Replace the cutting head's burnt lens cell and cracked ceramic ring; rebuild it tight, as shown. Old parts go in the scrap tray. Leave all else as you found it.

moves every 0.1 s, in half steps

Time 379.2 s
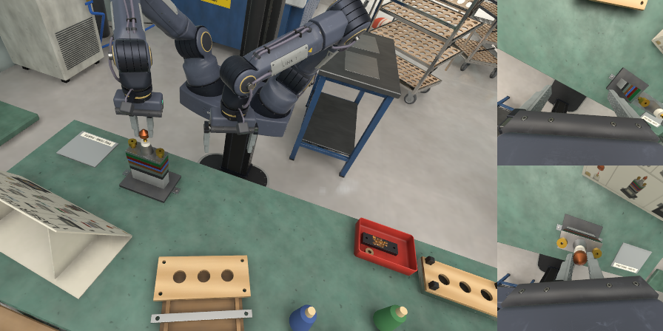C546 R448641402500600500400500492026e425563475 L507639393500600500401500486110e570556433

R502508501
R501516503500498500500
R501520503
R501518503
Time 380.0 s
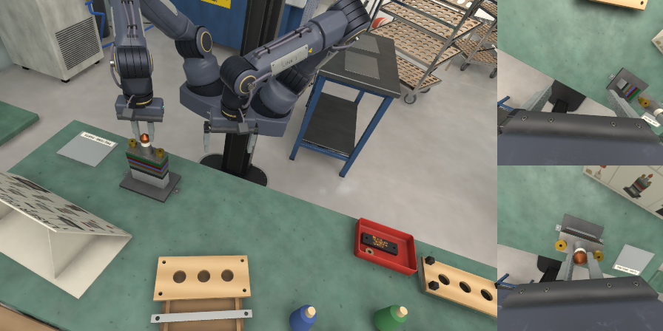C546 R448645402500600500400500503026e425564473 L507639393500600500401500486110e570556433

R502502501500592500500
R502502501500610500500
R502502501500610500500
R502502501500614500500
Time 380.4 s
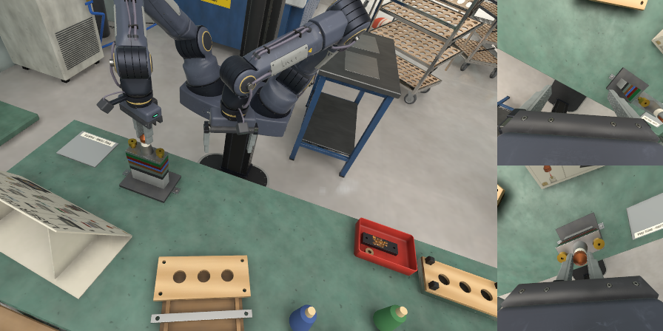C546 R448645402500600500426500567025e429562474 L507639393500600500401500486110e570556433

R502502501500612500500
R502502501500612500500
R502502501500612500500
R503502499500612500500
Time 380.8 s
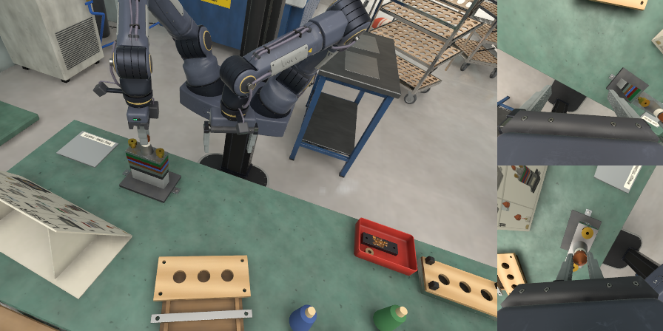C546 R448645402500600500497500600025e433559474 L507639393500600500401500486110e570556433

R503502499500614500500
R501502498500614500500
R501502498500614500500
R501502498500612500500
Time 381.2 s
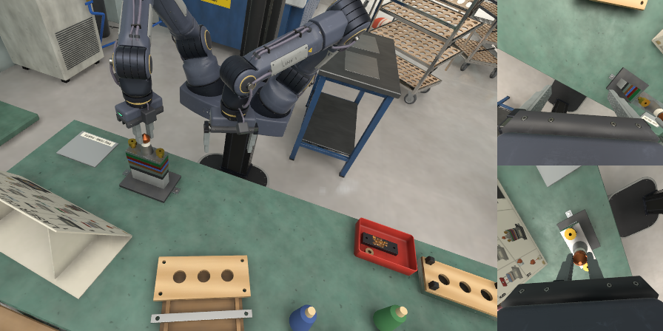C546 R448645402500600500571500570025e439556473 L507639393500600500401500486110e570556433

R501502498499614502500
R501502498499614502500
R501502498500614500500
R501502498500612500500
